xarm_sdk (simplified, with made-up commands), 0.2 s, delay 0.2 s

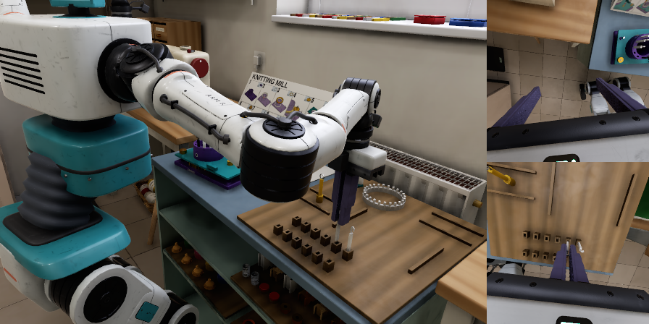R 286 -520 820, 0 0 -100, -26 -97 -1, 7. L 399 324 1007, 0 0 -100, 0 -100 0, 128. Base. Camera -358 -750 1236, 73 55 -41, 61 -79 1
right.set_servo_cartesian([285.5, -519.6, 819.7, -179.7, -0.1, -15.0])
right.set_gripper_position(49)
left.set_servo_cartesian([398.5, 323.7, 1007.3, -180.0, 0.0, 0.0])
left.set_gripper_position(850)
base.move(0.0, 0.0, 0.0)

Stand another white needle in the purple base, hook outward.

right.set_servo_cartesian([310.1, -422.3, 847.5, -180.2, -0.1, 22.4])
right.set_gripper_position(3)
left.set_servo_cartesian([398.5, 323.8, 1007.1, -180.0, 0.0, 0.0])
base.move(0.0, -0.1, 0.0)
